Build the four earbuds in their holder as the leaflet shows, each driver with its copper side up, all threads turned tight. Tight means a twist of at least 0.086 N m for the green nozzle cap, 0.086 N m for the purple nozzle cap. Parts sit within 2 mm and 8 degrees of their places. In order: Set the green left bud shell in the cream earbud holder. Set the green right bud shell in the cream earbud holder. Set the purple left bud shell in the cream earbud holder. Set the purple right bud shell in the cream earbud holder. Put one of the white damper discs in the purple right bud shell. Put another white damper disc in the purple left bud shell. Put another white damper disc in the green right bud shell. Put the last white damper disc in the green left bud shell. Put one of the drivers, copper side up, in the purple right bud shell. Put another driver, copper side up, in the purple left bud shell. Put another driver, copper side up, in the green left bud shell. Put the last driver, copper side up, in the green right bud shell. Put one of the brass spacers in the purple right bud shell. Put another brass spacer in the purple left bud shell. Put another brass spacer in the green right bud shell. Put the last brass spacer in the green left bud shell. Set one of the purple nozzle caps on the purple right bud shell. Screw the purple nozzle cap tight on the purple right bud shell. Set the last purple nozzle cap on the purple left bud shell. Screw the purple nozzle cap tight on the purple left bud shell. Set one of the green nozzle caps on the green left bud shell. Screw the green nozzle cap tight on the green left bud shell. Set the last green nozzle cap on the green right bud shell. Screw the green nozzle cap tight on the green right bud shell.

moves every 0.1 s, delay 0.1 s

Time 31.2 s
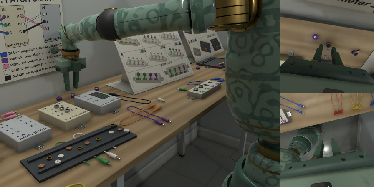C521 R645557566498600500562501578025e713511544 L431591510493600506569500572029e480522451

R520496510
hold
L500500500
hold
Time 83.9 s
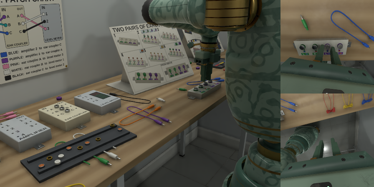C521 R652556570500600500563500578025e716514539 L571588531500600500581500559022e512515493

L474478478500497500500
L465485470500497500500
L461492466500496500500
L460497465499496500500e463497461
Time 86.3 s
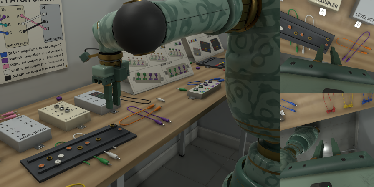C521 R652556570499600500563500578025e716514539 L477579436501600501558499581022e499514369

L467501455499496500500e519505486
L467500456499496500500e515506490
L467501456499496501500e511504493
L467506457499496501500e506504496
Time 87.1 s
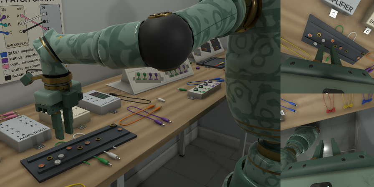C521 R651556570500600500563500578025e716515539 L450587401501600501549499587022e509520361

L496522495499499501500e497503503
L499513498e499502501
L500504499e501503500
Le502502499
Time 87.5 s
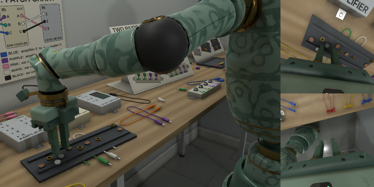C521 R652556570500600500563500578025e716515539 L449593400501600500549500587022e508521362

hold
hold
hold
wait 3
L499504500500500500497
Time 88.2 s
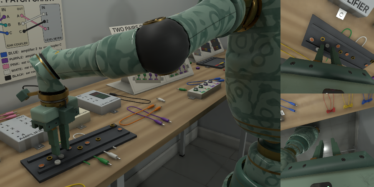C521 R652556570500600500563500578025e716515539 L449593400500600500549500587022e508521362

L498509500
L499509500
L500506500
L500503500
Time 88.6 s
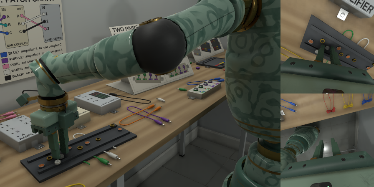C521 R651556570500600500563500578025e716515539 L448597400500600500548500587019e507521363

L500501500
hold
hold
L500499500500500500497
L500500500500500500496
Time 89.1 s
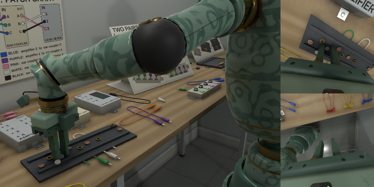C521 R652556570500600500563500578025e716515539 L448597400500600500549500587019e507521363

L500500500
hold
L500499500500500500497
hold
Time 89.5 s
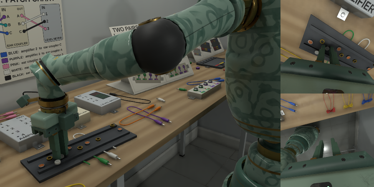C521 R652556570500600500563500578025e716515539 L448597400500600500549500587015e507521363

hold
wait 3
L501500500500500500505
hold
L500499499
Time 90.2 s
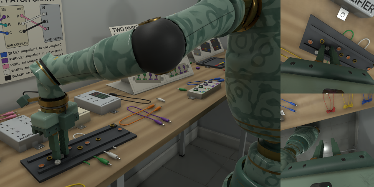C521 R652556570500600500563500578025e716515539 L448597400500600500549500587019e507521363

hold
hold
hold
L500500500500500500497
hold
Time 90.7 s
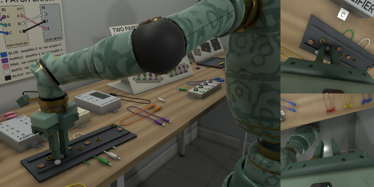C521 R652556570500600500563500578025e716515539 L448597400500600500548500587019e507521363

hold
hold
L501499500500500501497
L501499500500500501496
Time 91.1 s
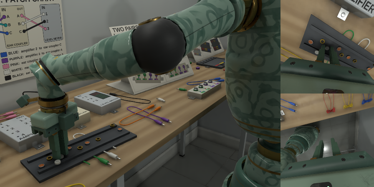C521 R652556570500600500563500578025e716515539 L448597400500600500549500587014e507521363

L500500500
hold
hold
hold
L500499500500500500503
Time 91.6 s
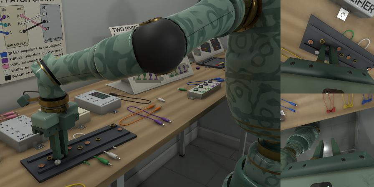C521 R652556570500600500563500578025e716515539 L448597400500600500548500587013e507521363

hold
hold
hold
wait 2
L501500500500500500497
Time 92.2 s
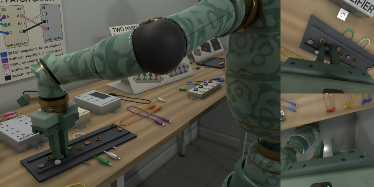C521 R652556570500600500563500578025e716515539 L448597400500600500548500587016e507521363

L501500500500500500496
hold
hold
hold
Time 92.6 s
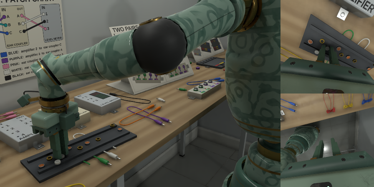C521 R652556570500600500563500578025e716515539 L448597400500600500548500587014e507521363

hold
L500487500
L501473501
L506467508500501500500e504495496
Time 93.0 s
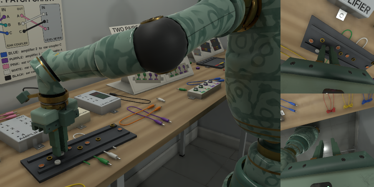C521 R651556570500600500563500578025e716515539 L448593400499600500548500587014e508520363

L513466518e504497496
L521474530500501499500e500495498
L527484540500502499500e495494501
L530492544e491494505
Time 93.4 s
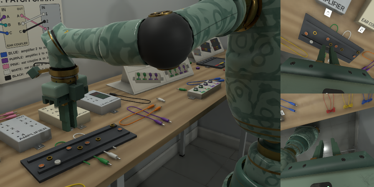C521 R652556570500600500563500578025e716514539 L455581410499600500550500587014e509518361

L532497545500502499500e487494508
L532499545e482495512
L532500545500501500500
L533500544501502500500
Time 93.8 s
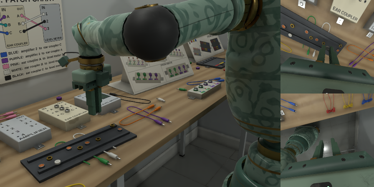C521 R652556570500600500563500578025e716514539 L469579429500600500552501585013e504516365

L535499544501502499500
L535499543
L536500542500502500500
L537500542
